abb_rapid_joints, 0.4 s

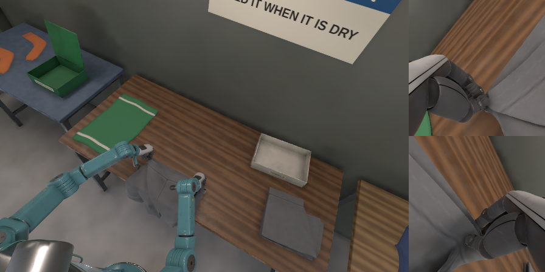R joints 62 7 -38 64 8 -77 19, 677 -162 68, 3 -26 -97, 100 10 0, 0, tips 17 45 122, 22 57 126, 3 54 124. L joints 65 20 -46 66 36 -66 19, 676 168 69, 1 0 -100, -98 20 -1, 0, tips 13 -48 121, 21 -49 123, 6 -57 126. Torso joints 287. Base. Camera 243 -299 1166, 54 20 -81, 47 -88 10
T_ROB_R: MoveAbsJ [61.7,7.4,-37.8,64.1,8.1,-76.8,19.2], vmax, fine, tool0;
T_ROB_R: g_MoveTo 0.0;
T_ROB_R: Set_thumb [17.0,45.0,122.1];
T_ROB_R: Set_index [21.6,57.5,125.8];
T_ROB_R: Set_middle [3.1,54.2,124.2];
T_ROB_L: MoveAbsJ [65.2,19.5,-46.3,66.0,36.3,-66.1,19.2], vmax, fine, tool0;
T_ROB_L: g_MoveTo 0.0;
T_ROB_L: Set_thumb [12.9,-48.0,121.0];
T_ROB_L: Set_index [21.2,-48.7,122.8];
T_ROB_L: Set_middle [6.3,-57.2,126.3];
Set_torso [287.5];
Set_base [0.0,0.0,0.0];

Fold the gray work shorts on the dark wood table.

T_ROB_R: MoveAbsJ [61.8,7.5,-37.7,63.9,8.1,-76.6,19.1], vmax, fine, tool0;
T_ROB_R: Set_thumb [20.4,75.7,104.1];
T_ROB_R: Set_index [19.3,31.6,112.3];
T_ROB_R: Set_middle [4.5,43.7,118.7];
T_ROB_L: MoveAbsJ [65.3,19.6,-46.3,65.7,36.4,-66.1,18.9], vmax, fine, tool0;
T_ROB_L: Set_thumb [20.3,-75.8,104.0];
T_ROB_L: Set_index [19.5,-31.7,113.0];
T_ROB_L: Set_middle [5.2,-41.6,117.8];
Set_base [97.4,0.0,0.0];
